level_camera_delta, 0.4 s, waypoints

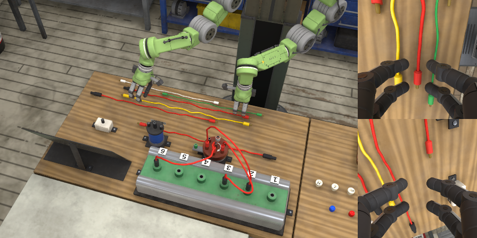R -199 1308 1139, -25 96 -12, -46 -22 -86, 25, tips 19 -20 146, 18 20 146, -18 20 147, -18 -20 147. L 238 1375 1111, 0 100 0, 30 0 95, 22, tips 18 19 147, 18 -19 147, -18 -19 147, -18 19 147. Base. Camera 2252, -2 79 61, 100 2 0

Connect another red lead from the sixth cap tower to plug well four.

R487515583538491541499t500500500i500500500m500499500r500501500 L500500500i500500500m500500500r500500500 B500500500
